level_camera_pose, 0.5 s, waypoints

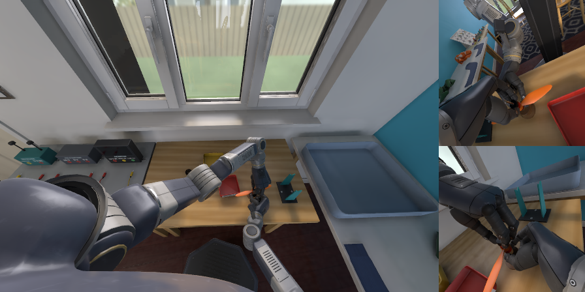R 179 745 290, -24 53 82, 96 0 28, 4, tips 15 33 124, 16 59 125, 7 45 63, -10 43 56, -22 42 51. L 176 701 296, 0 100 0, -28 0 96, 14, tips 16 -32 124, 24 -61 125, 6 -61 126, -10 -42 56, -22 -42 51. Base. Camera 787, 0 78 63, 100 0 0
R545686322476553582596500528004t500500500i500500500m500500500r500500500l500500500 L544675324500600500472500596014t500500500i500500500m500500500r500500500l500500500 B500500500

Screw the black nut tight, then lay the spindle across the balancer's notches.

R545686322476553582596500528000t505532485i507468482 L544675324500600500425500566028t499507500i500492500m500493500r500502503l500501502
